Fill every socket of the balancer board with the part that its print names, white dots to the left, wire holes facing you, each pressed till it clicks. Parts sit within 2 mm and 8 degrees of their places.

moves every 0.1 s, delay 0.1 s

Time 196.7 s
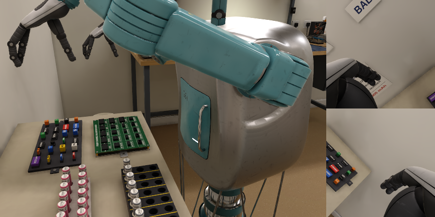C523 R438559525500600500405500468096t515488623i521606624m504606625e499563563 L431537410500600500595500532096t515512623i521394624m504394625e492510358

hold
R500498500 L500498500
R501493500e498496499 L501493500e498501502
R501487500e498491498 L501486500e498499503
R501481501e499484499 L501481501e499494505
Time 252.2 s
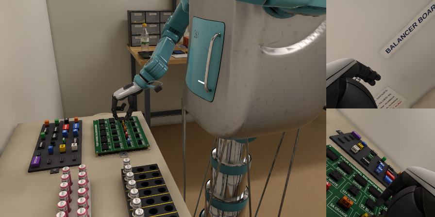C523 R460607478485599496404484478009t515530625i515564625m507543573e511537552 L428495410499600500597501526096t515512623i521394624m504394625e487485365

R450493484501499496500
R449496483501500496500
R449498483501500497500e469510474
R449499483500499497500
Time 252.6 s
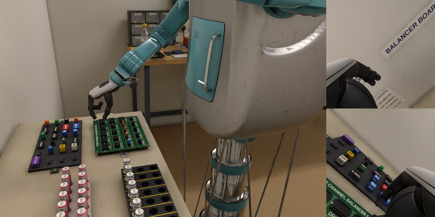C523 R440604472490600498403490477009t515530625i515564625m507543574e500542543 L428495410499600500597501526096t515512623i521394624m504394625e487485365

R449501483500499497500
R449502483501499497500
R449504483501499497500
R449506483501500497500
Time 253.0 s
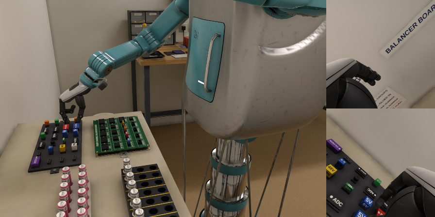C523 R418604465496600499403496476009t515530625i515564625m507543574e487545530 L428495410499600500597501526096t515512623i521394624m504394625e487485365

R455509485501500498500
R464513488501500499500
R477514493500500499500
R490512498
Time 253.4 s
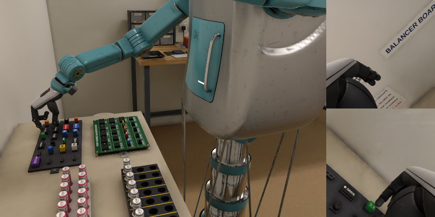C523 R399608458500600500403500475009t515530625i515564625m507543574e476545512 L428495410499600500597501526096t515512623i521394624m504394625e487485365

R498510501
R500509501
R501507500
hold
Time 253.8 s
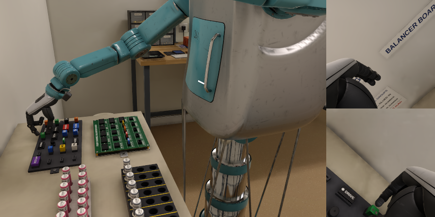C523 R396612457501600500403500475009t515530625i515564625m507543574e475545508 L428495410499600500597501526096t515512623i521394624m504394625e487485365

hold
hold
R500500500t501506500i501495500
R499500500
Ri500495500
